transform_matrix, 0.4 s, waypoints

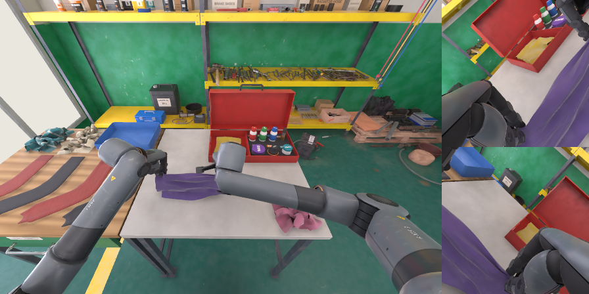R 545 6 952, 0 0 -100, 99 17 0, 0, tips 16 35 124, 24 52 125, 6 51 125, -14 43 56. L 549 232 954, 1 1 -100, -95 33 0, 0, tips 16 -37 123, 24 -51 125, 6 -49 125, -14 -42 56. Base. Head 0 42. Camera 134 0 1461, 74 0 -67, 0 -100 0
right matrix: -0.171 0.985 0.003 0.545 0.985 0.171 -0.004 0.006 -0.005 0.003 -1.000 0.952; gripper: 0.000; thumb: 0.016 0.035 0.124; index: 0.024 0.052 0.125; middle: 0.006 0.051 0.125; ring: -0.014 0.043 0.056
left matrix: -0.326 -0.946 0.008 0.549 -0.945 0.326 0.012 0.232 -0.014 -0.003 -1.000 0.954; gripper: 0.000; thumb: 0.016 -0.037 0.123; index: 0.024 -0.051 0.125; middle: 0.006 -0.049 0.125; ring: -0.014 -0.042 0.056
base: 0.000 0.000 0.000
head: 0.001 0.734

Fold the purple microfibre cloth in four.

right matrix: -0.243 0.970 0.006 0.528 0.970 0.243 -0.009 0.006 -0.010 0.004 -1.000 0.972; thumb: 0.022 0.073 0.104; index: 0.022 0.031 0.115; middle: 0.006 0.032 0.113; ring: -0.013 0.043 0.056
left matrix: -0.371 -0.929 0.004 0.526 -0.929 0.371 0.009 0.233 -0.010 0.000 -1.000 0.972; thumb: 0.022 -0.073 0.105; index: 0.022 -0.030 0.115; middle: 0.006 -0.031 0.114; ring: -0.013 -0.043 0.056
head: -0.001 0.734
